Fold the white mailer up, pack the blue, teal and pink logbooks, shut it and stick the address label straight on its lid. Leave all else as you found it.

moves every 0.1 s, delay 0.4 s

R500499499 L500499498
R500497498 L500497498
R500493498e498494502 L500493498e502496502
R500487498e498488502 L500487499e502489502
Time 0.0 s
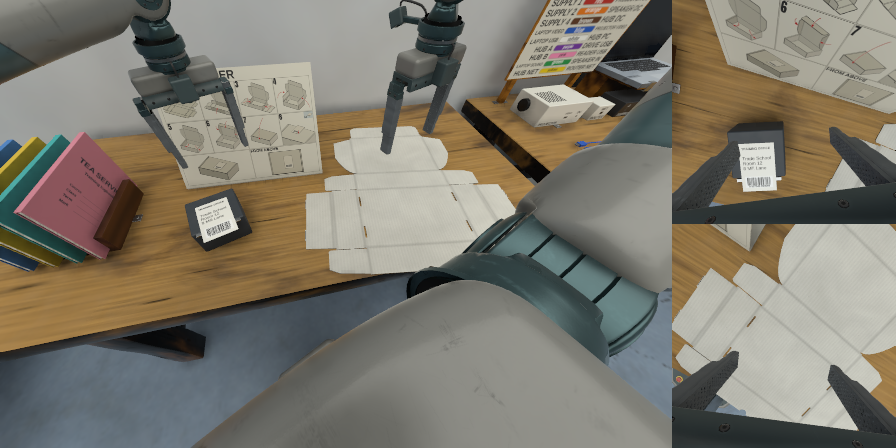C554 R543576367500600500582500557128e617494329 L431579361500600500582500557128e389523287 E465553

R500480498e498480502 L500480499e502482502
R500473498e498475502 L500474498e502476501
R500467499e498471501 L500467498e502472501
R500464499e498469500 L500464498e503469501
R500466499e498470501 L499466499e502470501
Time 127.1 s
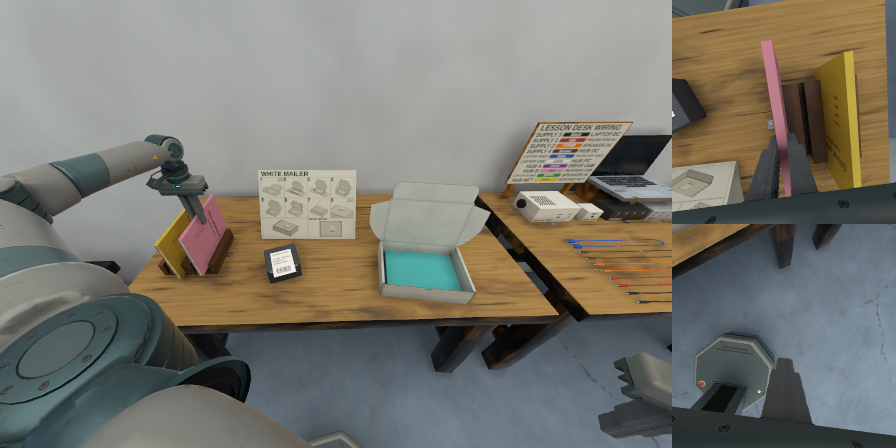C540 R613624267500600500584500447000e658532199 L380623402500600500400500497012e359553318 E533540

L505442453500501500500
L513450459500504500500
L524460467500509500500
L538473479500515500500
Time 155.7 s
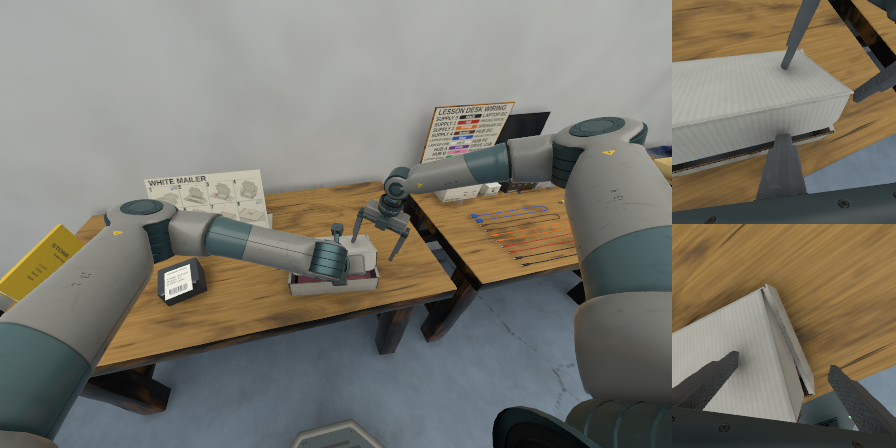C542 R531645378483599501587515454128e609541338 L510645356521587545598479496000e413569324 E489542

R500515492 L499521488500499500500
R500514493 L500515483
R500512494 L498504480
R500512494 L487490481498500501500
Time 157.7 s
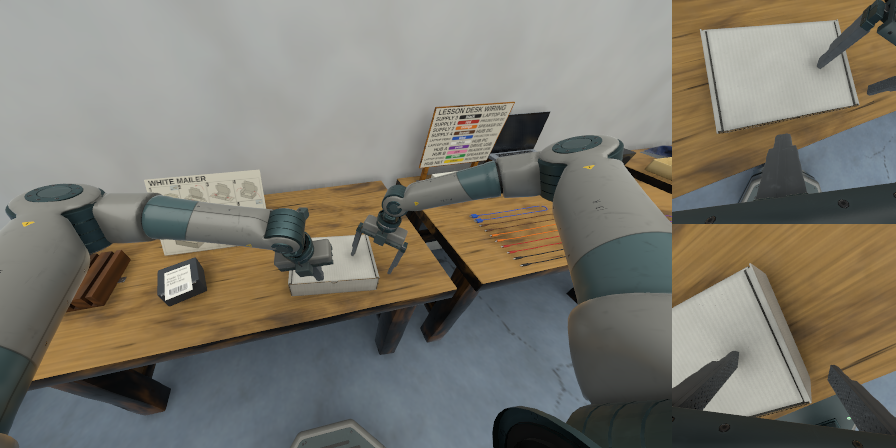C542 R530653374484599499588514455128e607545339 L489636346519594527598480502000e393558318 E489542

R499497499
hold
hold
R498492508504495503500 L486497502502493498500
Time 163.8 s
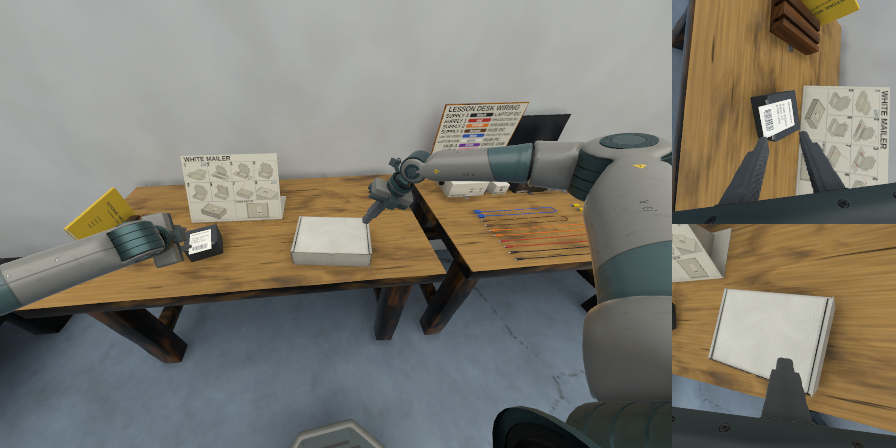C542 R526630399459589521591541504000e618544333 L382625374471567568474426562044e344572265 E489542

hold
hold
hold
hold
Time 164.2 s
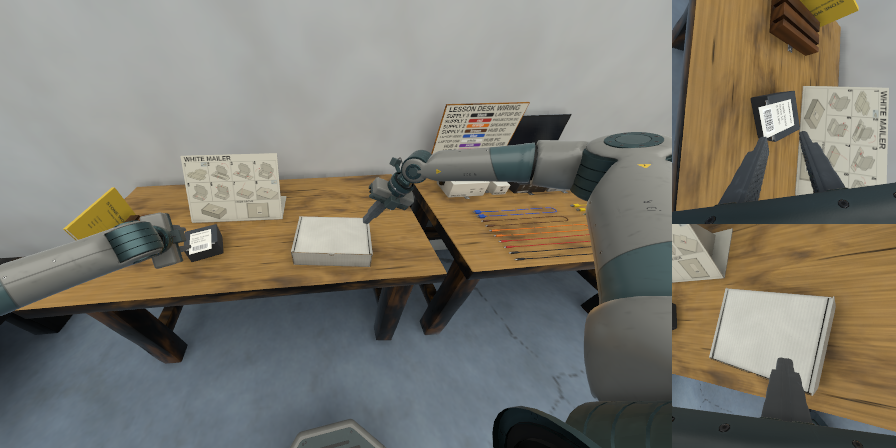C542 R526629399459589521591541504000e618544333 L382624374471567569474426562044e344572265 E489542

hold
hold
L498518504500499500500
L496538509
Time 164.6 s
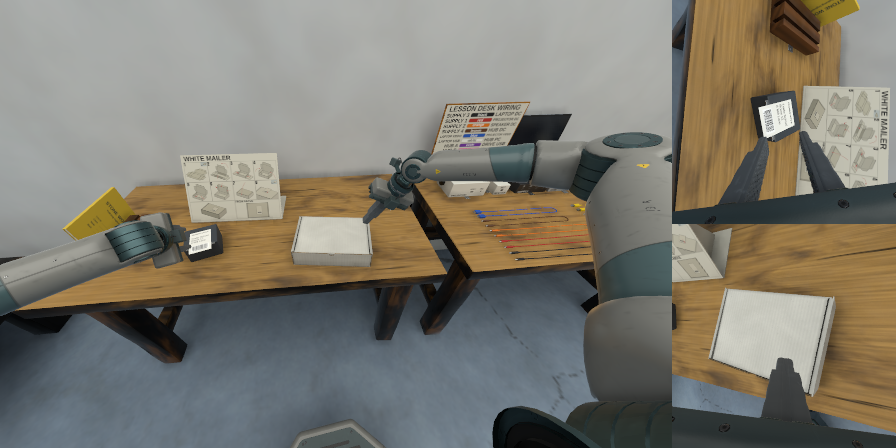C542 R526629398459589521591541504000e618544333 L382625374471567568474426562044e344572265 E489542

L494554512500498500500
L493557513501498500500
L495542509
L497524504
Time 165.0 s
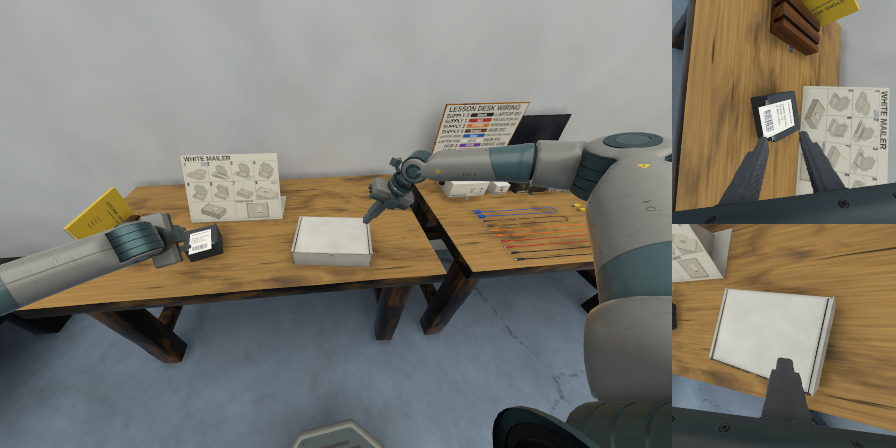C542 R526629398459589521591541504000e618544333 L382627374471567568474426562044e345574266 E489542

hold
L500502499
hold
hold
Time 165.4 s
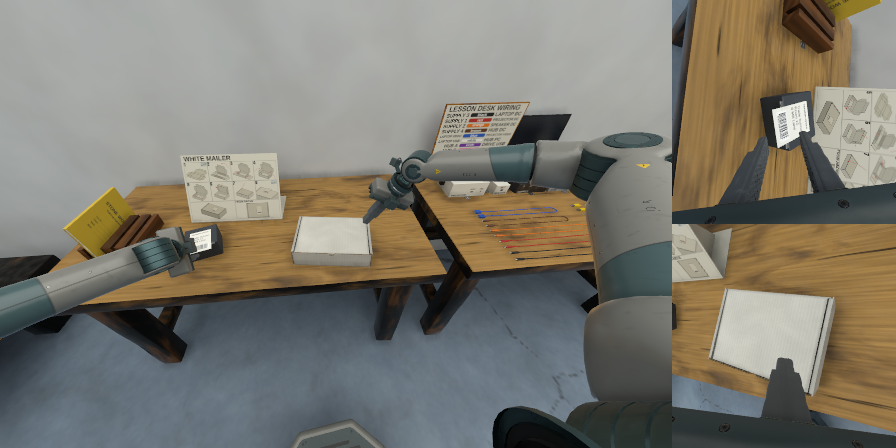C542 R526629398459589521591541504000e618544333 L380643378470567568472426561044e348581267 E489542

L495512510
L490524520499501500500e509507513
L487529528499502500500
L486525530
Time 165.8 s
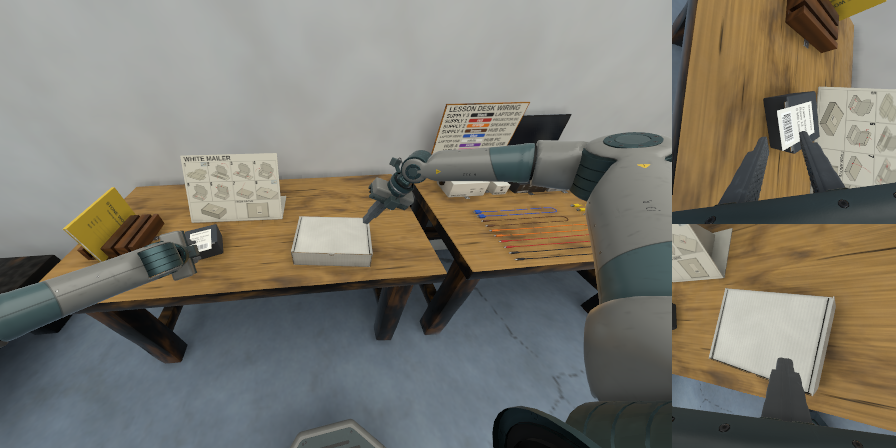C542 R526629398459589521591541504000e618544333 L379645379469567568472425561044e348582268 E489542

L487515528
L489508525
L492502517
L496499509
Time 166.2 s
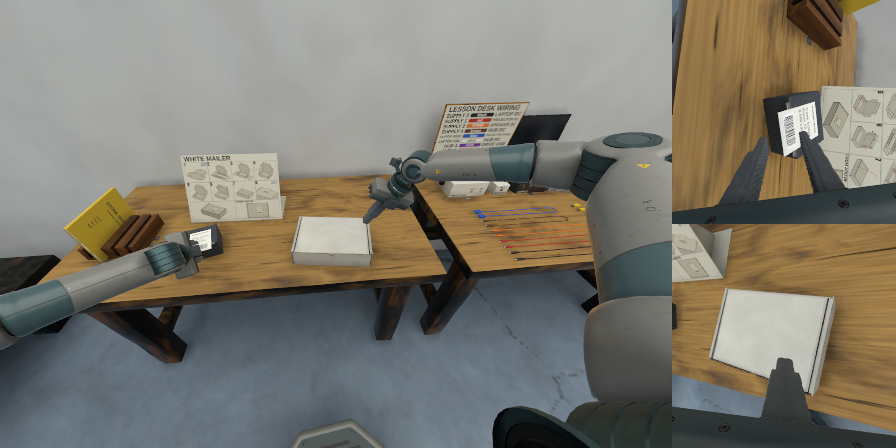C542 R526629398459589521591541504000e618544333 L377651385470567568473426562044e351584272 E489542

L498495503
L500492499501500500489
L501491498
L500490499
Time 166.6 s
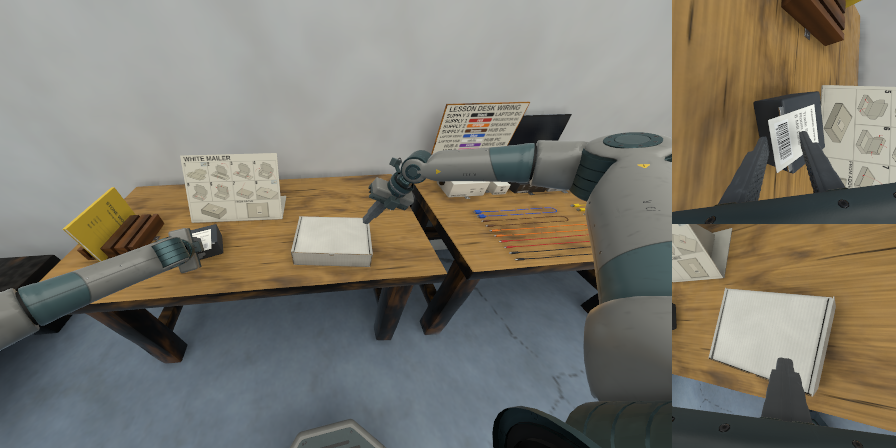C542 R526629398459589521591541504000e618544333 L373655392471567568473426562044e353585275 E489542

L500495499500500500477
hold
hold
L500499499
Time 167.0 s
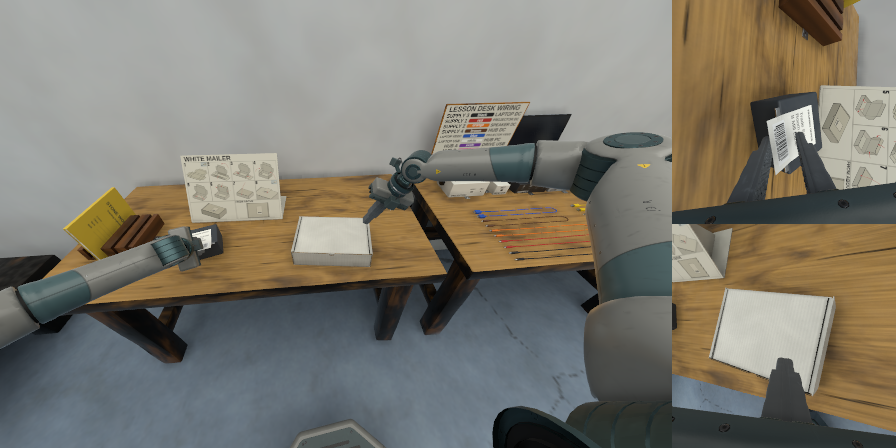C542 R526629398459589521591541504000e618544333 L373653393471567568473426561034e353584275 E489542

L500498498500500500489
hold
hold
L501500498500500500500
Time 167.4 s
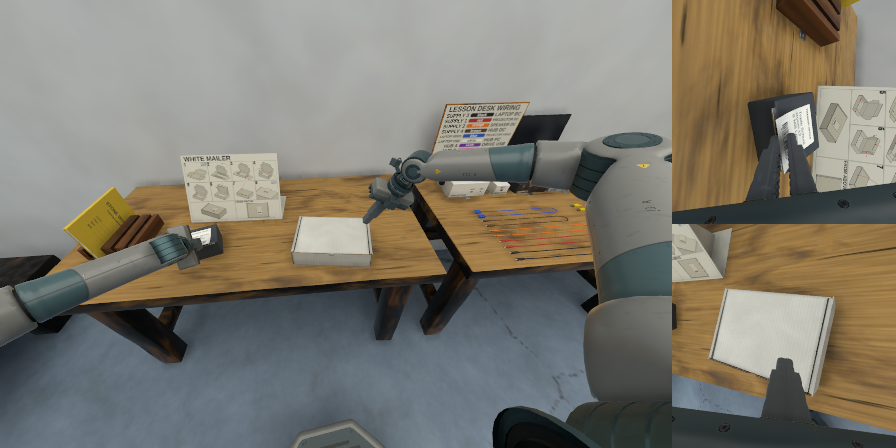C542 R526629398459589521591541504000e618544333 L373652393471567568473426562011e353584275 E489542

hold
hold
hold
R486503515 L501491499
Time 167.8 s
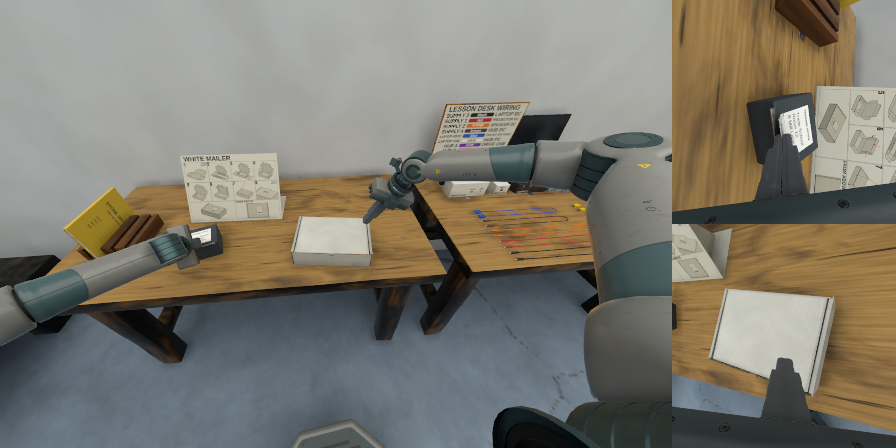C542 R526629398459589521591541504000e618544333 L373652393471567568473426561000e352584275 E489542

R471506532 L500482500
R458510546 L499471502
R453510551500499500500 L497465504
R452511553 L497458507e497477507
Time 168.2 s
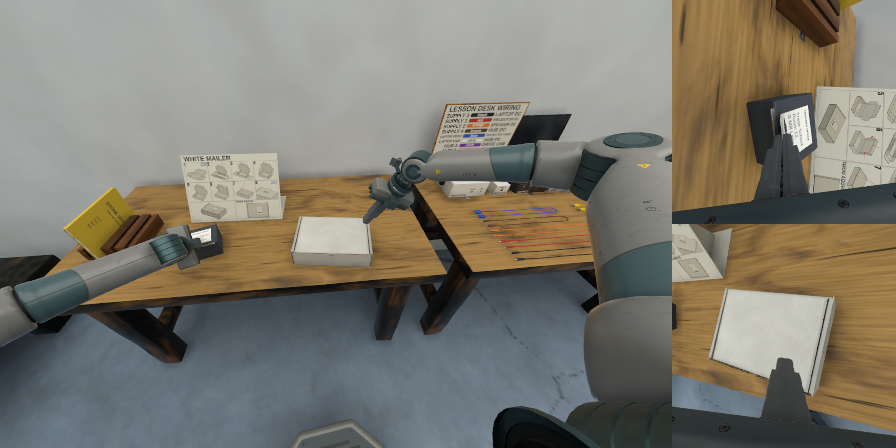C542 R526629398459589521591541504000e617544333 L373652393470566569473425561000e352584274 E489542

R452511553 L498454508
R452511554 L503453508
R455510550 L511457508500501500500
R467507536 L527468507501503500500
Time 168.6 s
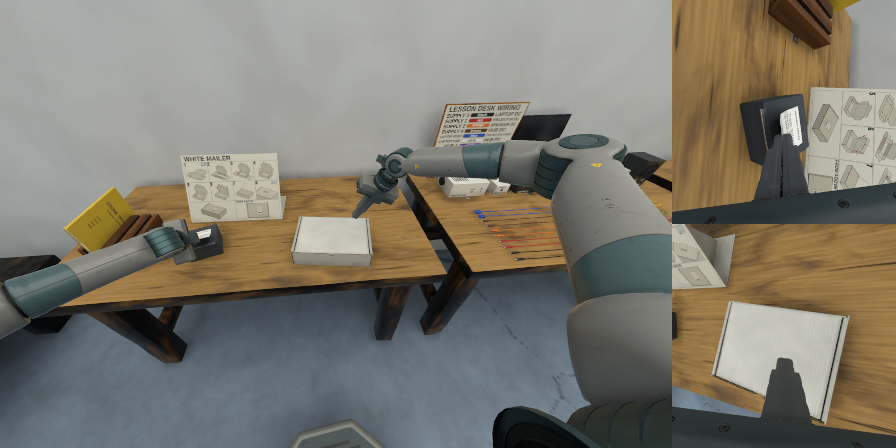C542 R514632412459589520591541505000e599549343 L373643394471567568473426561000e351579275 E489542

R481504520 L543480507501505500500
L557490506502506501500
L567495506502507501500
L572499505502507501500e524508530
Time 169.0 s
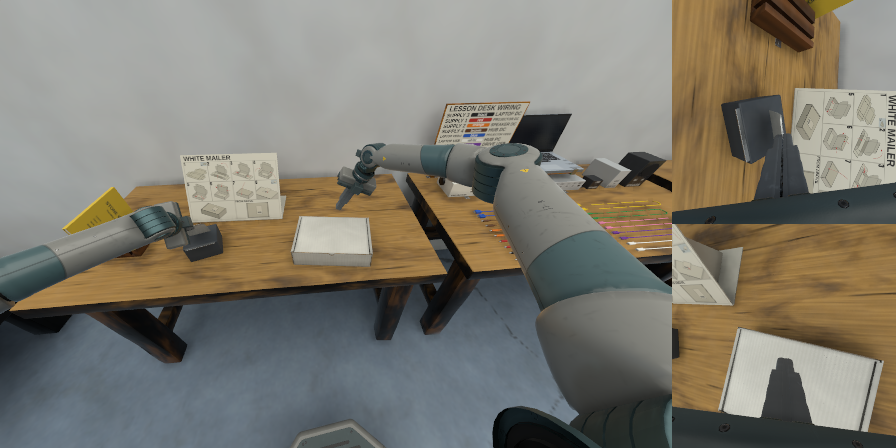C542 R499636429459589519591541505000e576557350 L374630396471567569474426561000e351572277 E489542

L572501506502507500500
L572502506502507500500
L572502505502507500500
L573502505502507500500
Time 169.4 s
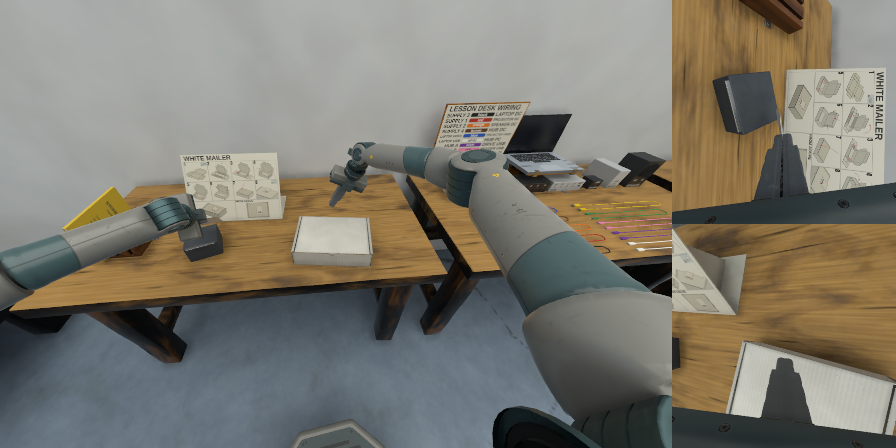C542 R496636433459589520591541505000e573558350 L394626399476565572479424562000e356574285 E489542

R501498498 L573501505502507500500
L573501505502507500500e538510532
L573502505502508501500e539509531
L573502505502508501500e541508530
